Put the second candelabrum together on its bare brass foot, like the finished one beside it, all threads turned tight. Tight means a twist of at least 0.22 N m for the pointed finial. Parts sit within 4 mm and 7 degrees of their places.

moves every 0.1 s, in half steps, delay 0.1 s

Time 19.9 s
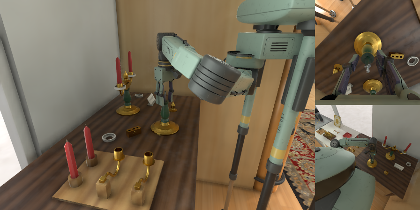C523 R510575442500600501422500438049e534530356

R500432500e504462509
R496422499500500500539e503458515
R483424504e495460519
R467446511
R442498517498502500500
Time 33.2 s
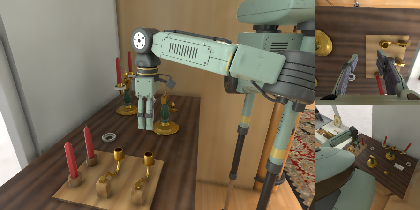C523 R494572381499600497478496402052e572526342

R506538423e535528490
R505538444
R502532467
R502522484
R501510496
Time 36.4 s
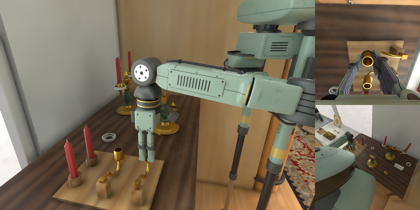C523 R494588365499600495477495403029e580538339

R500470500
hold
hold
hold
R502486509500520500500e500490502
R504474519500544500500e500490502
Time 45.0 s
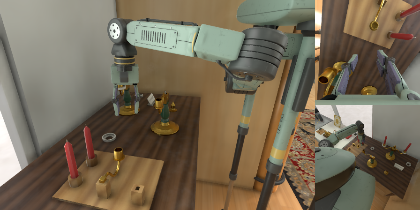C523 R474566393497600499402497482052e554517350

R489524452498420501500e510490500
R491522453498420501500e507506496
R492524449500420502500e505524489
R492532449500420502500e504520491
R493538453498434500500e505508495
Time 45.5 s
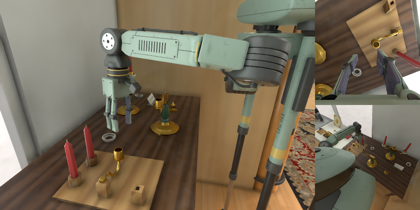C523 R471572380497600496442495419052e556520348

R495542460498450500500e501510496
R496536472500470502500e503512495
R499526487
R499512498
hold
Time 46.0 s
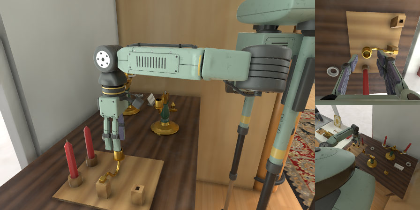C523 R470582371499600495478495402052e557523347

R500500500
hold
hold
hold
hold
R500514500
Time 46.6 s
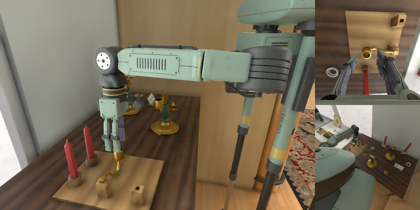C523 R470583370498600495478495403052e557524346

R500528502
R500538502500502498500
R500538500498502500490
R500532500
R500520500500500500500e500506498
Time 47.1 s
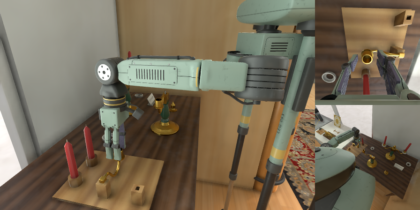C523 R470591371499600494477494403050e556527346

Re500498500
R500502500
hold
R502500500500500500474
hold
R500500500
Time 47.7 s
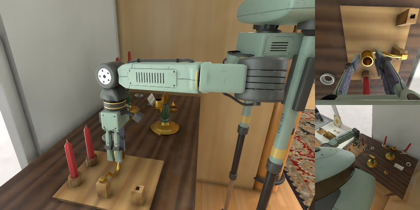C523 R470592371499600494477494403042e556528345

hold
hold
hold
hold
hold
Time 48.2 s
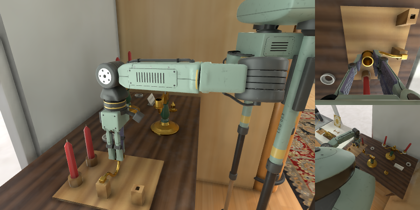C523 R470592371499600494477494403029e556528345

R500498500
R500484500
R500466500
R500454500
R500454500
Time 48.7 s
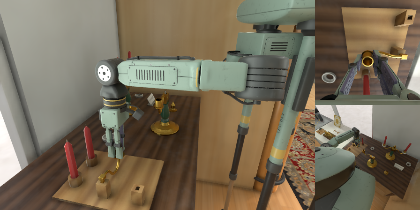C523 R470589371499600495477495403029e556527346

R500470500
hold
hold
hold
R502486517e499486506
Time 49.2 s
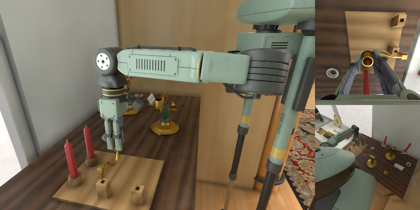C523 R470583371499600495477494403029e556524346

R506472536e498476510
R511462564500500500500e493472513
R515458584e486472515
R517460594502500499500e479476518
R519460601e468500513
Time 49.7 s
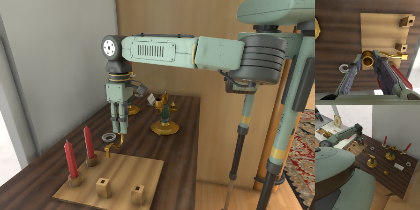C523 R472575386499600495477495403029e555519349

R519464601502500499500
R521464602504500499500
R526464599
R530462600
R535462597502500499500e463492524
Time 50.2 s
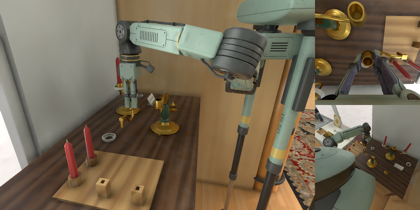C523 R478565414500600497477497403029e546516354

R541462596504500499500e463496524
R545464589e473480528
R551462590502500499500e474474533
R553464587504500499500e464494530
R560464584e464494532
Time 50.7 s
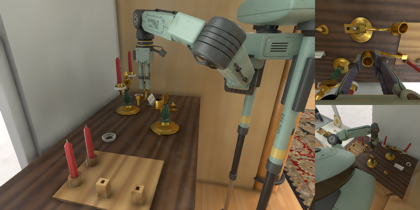C523 R491555440500600500478500403029e537511362

R563466579502500499500e471482536
R565468579502500499500e459492542
R567474582e454496545
R567488580502500499500e448504553
R558508567e458504546
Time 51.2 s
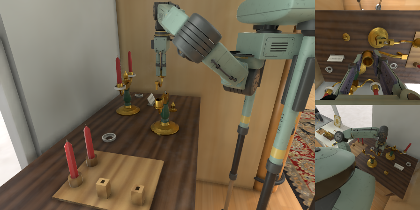C523 R508547462500600502478502403029e526509373

R541526551
R522530528
R510526511
R501514502
R500504500
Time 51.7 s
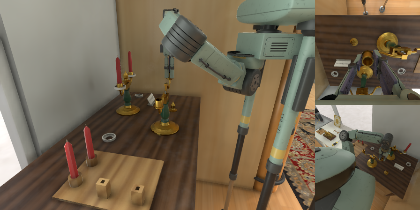C523 R516553471501600503478503403029e519509381

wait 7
R500500500
R500506500
R502510500
R502510500
R500508502
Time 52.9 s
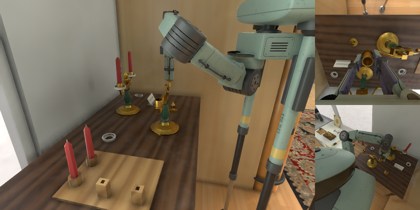C523 R516555471501600503478503403029e519510381

R500510500
R500510500
R500510500
R500510500
R500510500e492514498
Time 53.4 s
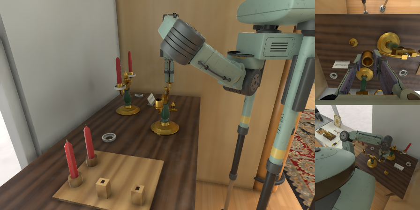C523 R516558472501600503478503403029e518511381

R500510500e488520499
R500508500500500500500e490518500
R502510500e492516500
R502510500e492514500
R500510500e494510501
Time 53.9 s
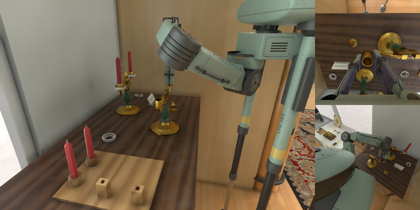C523 R516561472501600503478503403029e516516381

Re496508499
R500498500
hold
hold
hold
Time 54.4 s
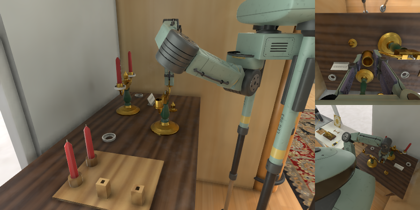C523 R516562472501600503478503403029e515517381

hold
hold
R500500500500500500515
hold
hold
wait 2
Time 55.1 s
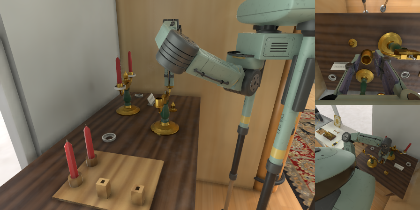C523 R516562472501600503478503403042e515518381

hold
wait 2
R500480500
R501458502500500500508
R504440517
R510438535e499454541
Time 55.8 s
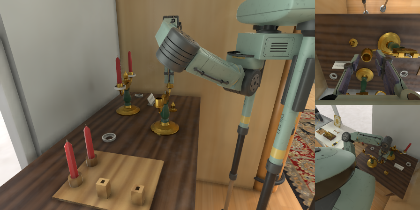C523 R517557472501600503478503403044e515516382

R518458564498502500500e477468571
R524494582e458494591
R521538575498502501500e461508579
R518574556e471516553
R512594536500502500500e476528531
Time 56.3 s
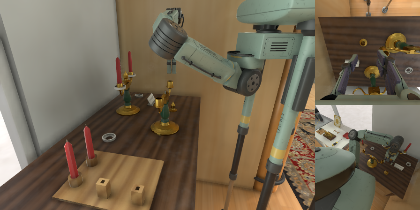C523 R521552488501600501476501403052e508510400

R507600522500502500500e479534520
R503602513e481538512
R503598507500502502500e484534508
R503588503e486532507
R501570502e488530505
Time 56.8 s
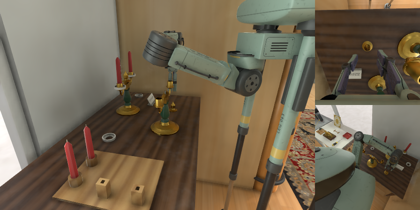C523 R523579495500600500475500403052e503518407

R500548500e491522502
R500530500e496512501
R500514500
hold
hold
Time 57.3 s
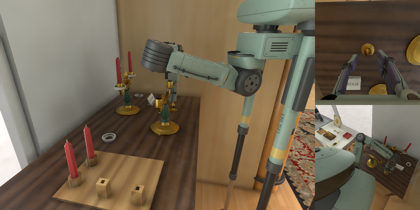C523 R523591495500600500475500403052e501523408

hold
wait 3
R500520500
R500540500
R498552500
R499556498500500500488
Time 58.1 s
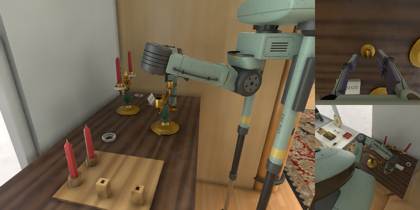C523 R523597495500600500475500403052e500526408

R500544498
R500528500e497508503
R500514500e500500502
R500504500
hold
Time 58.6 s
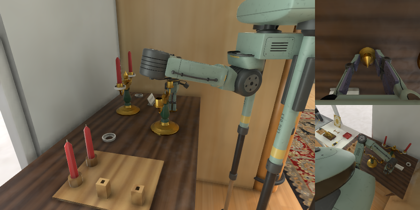C523 R523605495500600500475500403040e498530409

R500500500500500500480
R500500500
hold
hold
hold
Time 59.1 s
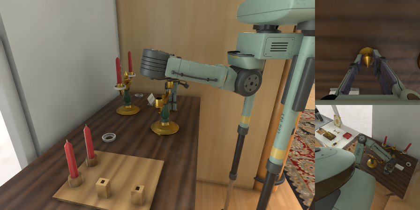C523 R523605495500600500475500403027e498530409

hold
R500500500500500500491
hold
R500498500
R500484500
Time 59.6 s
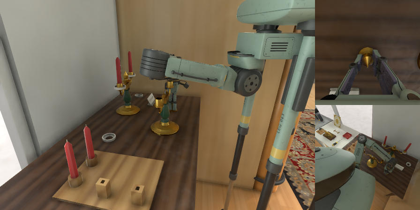C523 R523605495500600500475500403026e498530409

R500470500
R500460500
R500460500
R500474500
hold
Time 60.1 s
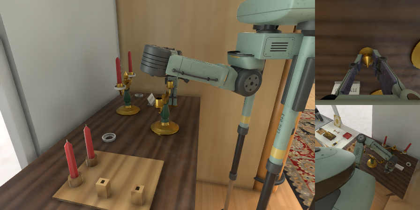C523 R523597495500600500475500403026e499527408

hold
hold
R500478500500492500500
R502454499500482500500e510470494
R506426493500470500500e515458487
R513406487500458500500e512474484
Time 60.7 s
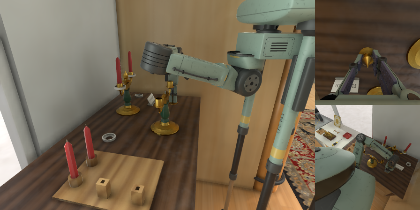C523 R523592495500600500481500402026e500524407

R527402473500450500500e516476475
R541408458499442498500e516482469
R556430439498438500500e523478454
R564450423498436500500
R549466407498436500500
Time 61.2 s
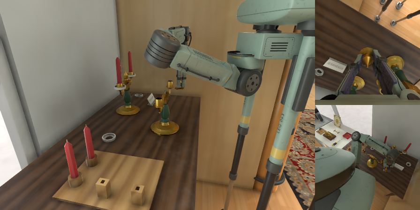C523 R532568485500600501530501405026e506516399

R522468398499434498500
R486468396499434498500
R455470403499436498500e590502388
R433470412498438500500e593498405
R422470420498440500500e578502430
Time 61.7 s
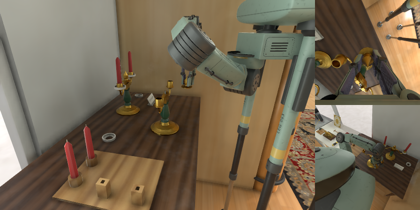C523 R534559459500600500579500439026e526513370

R417476425498444500500e564504447
R415482426500448502500
R428492438500462502500
R442502449498474501500
R462512468498486501500
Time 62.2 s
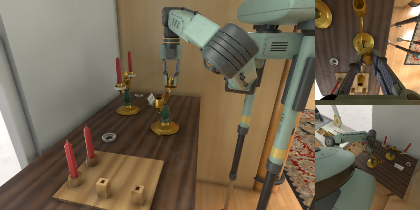C523 R514554439501600501599499483026e542515356

R481516483
R493510494
hold
R498500500
hold
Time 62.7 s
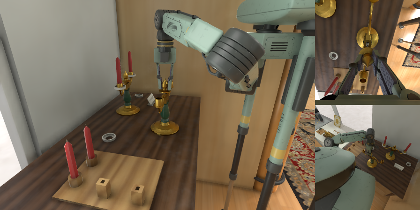C523 R509556435500600500599500489026e544517355

hold
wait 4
R501498502
R502498509
R502498511
R502500511
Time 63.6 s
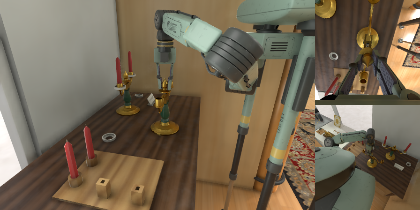C523 R509556436500600500599500489026e543517355

R502500511
R502498511
R502498511
R502500511
R502500511
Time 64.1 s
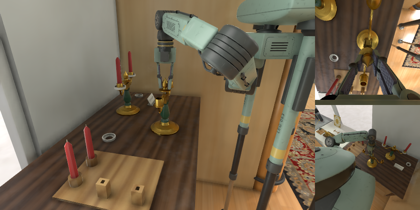C523 R509556439500600500599500489026e541515357

R501498513
R502500511
R502504509
R502508509502500500500
R501508504
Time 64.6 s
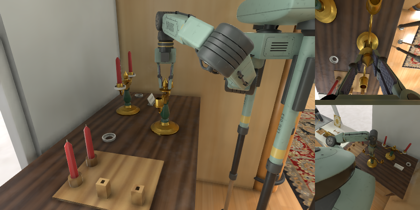C523 R509557441500600500599500489026e540514358

R500508500
R500510500
R500510500
R500508500
R500498500
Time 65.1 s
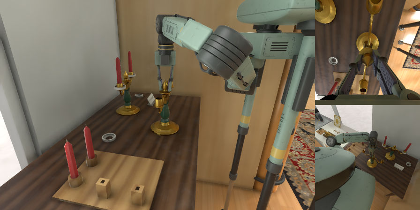C523 R509560442500600500599500489026e539516358

hold
hold
hold
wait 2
R500498500500522500500
R500498500500548500500
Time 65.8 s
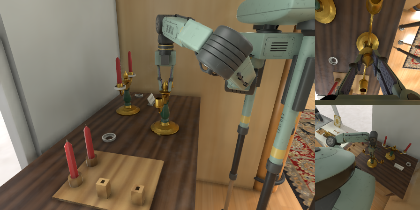C523 R509560442500600500599500487026e539516358

R500498500500576500500e481526502
R500498500500594500500e485520503
R500498500500604500500e494508501
R500498500500606500500e500498500
R500498500500604500500e500500500
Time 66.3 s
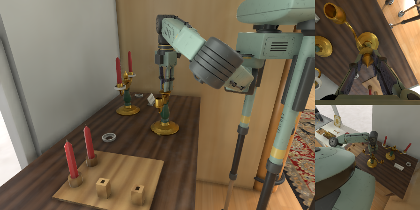C523 R509560442500600500558500419026e535521358

R500498500500604500500e500500500
R500498500500606500500e502496500
R500498500500608500500e504492501
R500498500500604500500e500498500
R500498500500606500500e498502500
